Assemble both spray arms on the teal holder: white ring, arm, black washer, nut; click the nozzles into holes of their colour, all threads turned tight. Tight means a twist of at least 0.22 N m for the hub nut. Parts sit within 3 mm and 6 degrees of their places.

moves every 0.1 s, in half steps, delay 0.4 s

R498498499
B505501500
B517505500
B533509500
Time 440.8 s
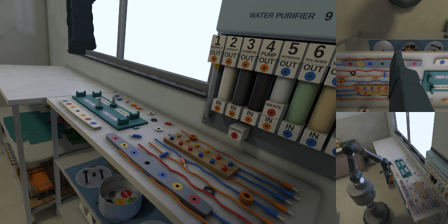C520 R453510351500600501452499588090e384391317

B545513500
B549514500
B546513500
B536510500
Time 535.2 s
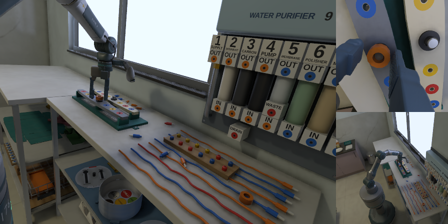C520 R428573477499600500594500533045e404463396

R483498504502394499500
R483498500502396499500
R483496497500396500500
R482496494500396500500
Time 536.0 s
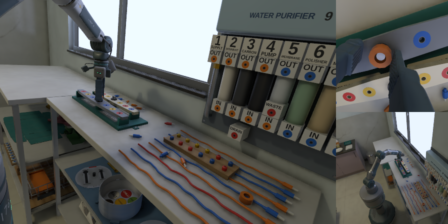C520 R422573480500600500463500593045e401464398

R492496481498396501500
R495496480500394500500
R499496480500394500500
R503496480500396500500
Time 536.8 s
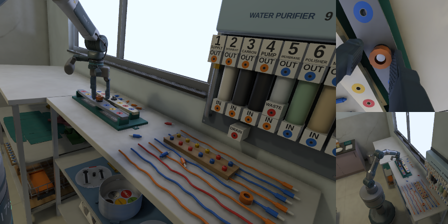C520 R419573474500600501406500467045e400460394

R514496492500404500500
R512496496500422500500
R508498500500448500500
R502498502500476498500
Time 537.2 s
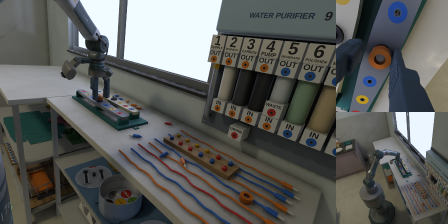C520 R421573472499600501446500416045e400459393

R500496500500494500475
hold
R500496496500502500500
hold
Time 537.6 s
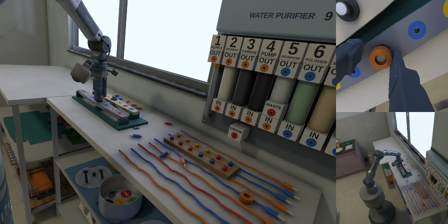C520 R423573472499600500493500400045e402459393

hold
hold
R498498496502516498500
R494498498502542500500
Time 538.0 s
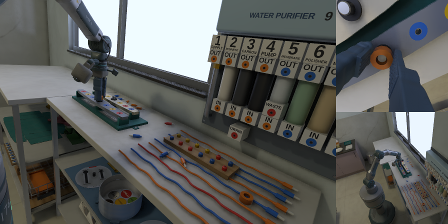C520 R423573472499600500493500400031e402459393

R490498499500570500500
R488498502500592500500
R489498506502604499500
R491498508502606499500
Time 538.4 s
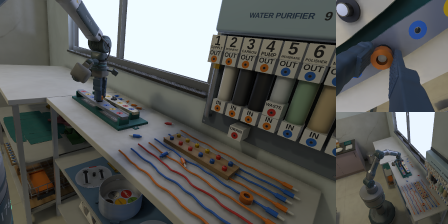C520 R423573472499600500486500401030e401459393

R492498509500606500500
R496498512500606500500
R498498513501606498500
R501498513500606500500
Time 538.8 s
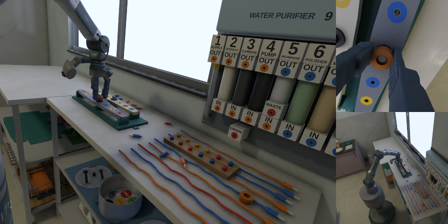C520 R421573473499600500427499431030e401460394

R505498512500606500500
R507498511500604500500
R509498510500604500500
R514498509500606500500
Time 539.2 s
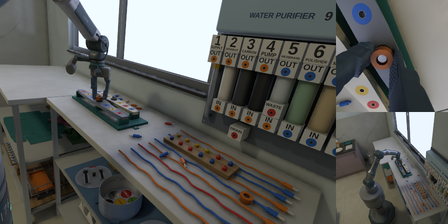C520 R419573476499600500401499511030e400461396

R515498506500606500500
R517498504500606500500
R518498501500606500500
R518498497500606500500
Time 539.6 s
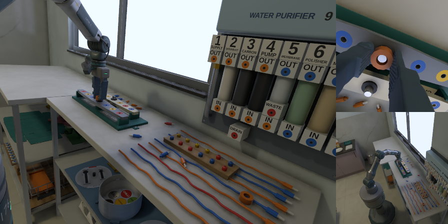C520 R421573479499600501436499577030e401463397

R519498494500606500500
R517498491500606500500
R516498489500604500500
R515498486500604500500
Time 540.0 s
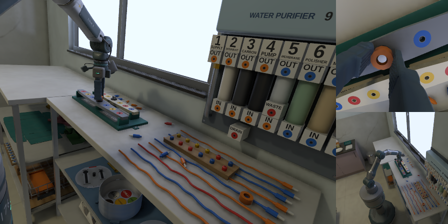C520 R423573480499600501508499600030e402464398

R512498483500606500500
R510498482499606501500
R507498481499596502500
R504498482499580502500
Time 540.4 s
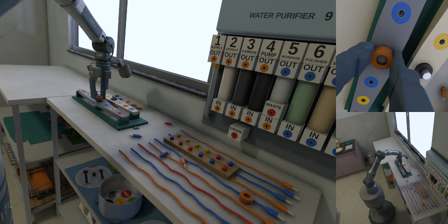C520 R426573479500600501574500567030e403464397

R502498486500554502500
R502498490500524502500
hold
hold
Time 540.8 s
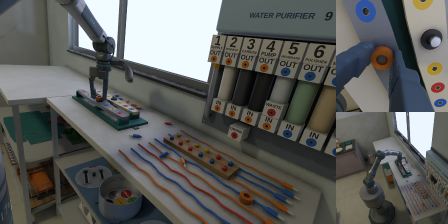C520 R427573477500600500599500510030e403463396

R502498494500500502515
hold
hold
hold
R500498498502498500500
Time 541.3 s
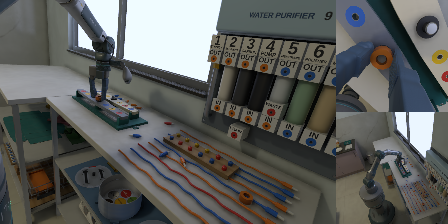C520 R427573476500600500600500493030e403462396

R502498498500494500500
R504496500500484500500
R504496504500464500500
R500496506500440500500
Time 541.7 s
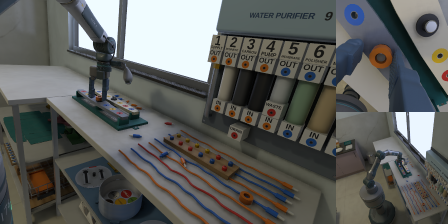C520 R428574475499600500600501493045e404462396

R497498510500418500500
R494498513502404500500
R490496511502396501500
R488496509501394498500
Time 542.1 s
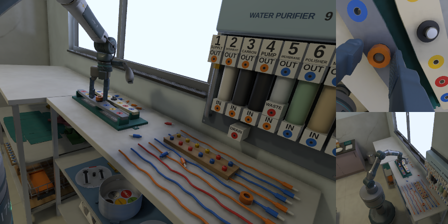C520 R428574476499600500599501511045e404463396

R485496508501394498500
R484498505500396500500
R483496502500396500500
R483498499500396500500
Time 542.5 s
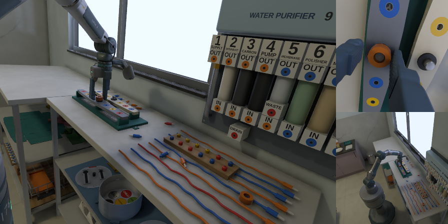C520 R427573479499600500569500572045e404464398

R482496496500394502500
R483498492500394502500
R484496489502396501500
R487496486502396501500
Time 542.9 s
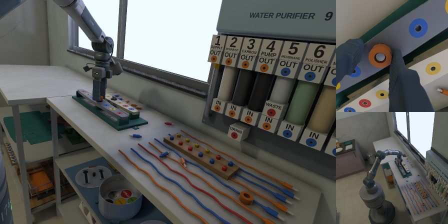C520 R424573480500600500500500600045e402465399

R488496483500394500500
R490498482500394500500
R494498481500396500500
R497496480500396500500
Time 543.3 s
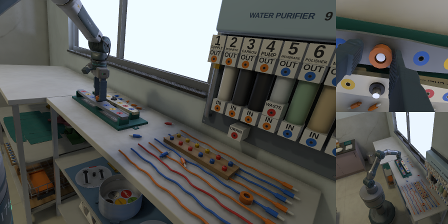C520 R420574479499600501431499573045e401464398

R501496480500396500500
R503496482500394500500
R508496483498394500500
R510498483498396499500
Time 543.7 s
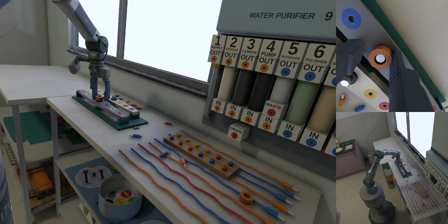C520 R419574476499600501400499505045e400461396

R513498485500396500500
R514496489500398500500
R514496496500412500500
R509496501499432498500
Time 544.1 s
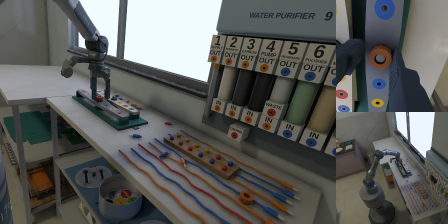C520 R420574472499600500431500428045e400459393

R504498501500462498500
R500496500500488500482
R500498498502500500500
hold
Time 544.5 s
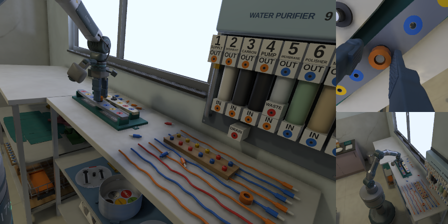C520 R423574471499600500482500402045e401459393

hold
R498496496500500500494
hold
R498496496500504500500
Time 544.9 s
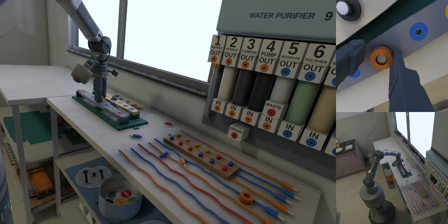C520 R423574472499600501493501400032e402460393

R494496496500528500500
R492496499500556500500
R488496502500582500500
R486496504500596500500
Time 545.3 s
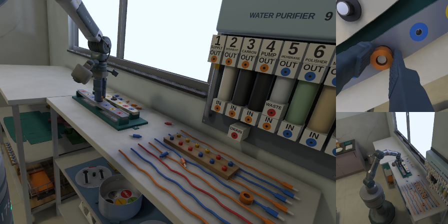C520 R423574472499600501493501400030e402459393

R488496508500602500500
R490496510501604502500
R494496511501604501500
R497496512502604501500
